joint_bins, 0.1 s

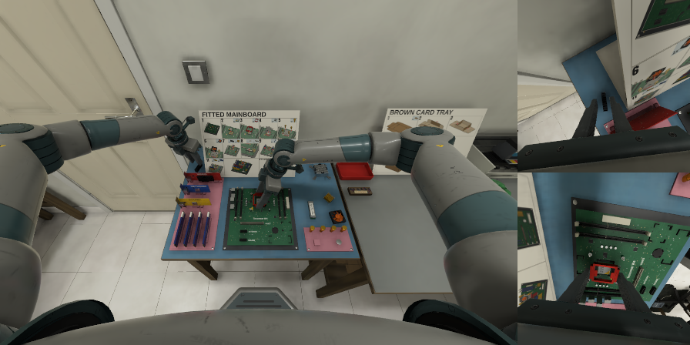R joints 73 26 -101 103 -102 59 -11, 519 -3 54, -7 30 -95, -100 0 7, 65. L joints 78 41 -102 80 -102 57 -156, 717 294 56, 20 -7 -98, -35 -94 0, 29. Torso joints 804. Base. Head 0 52. Camera 132 1 722, 61 0 -79, 0 -100 0

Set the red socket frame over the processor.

128 128 128 128 128 128 128 109 128 128 128 128 128 128 128 59 128 128 128 128 128 128
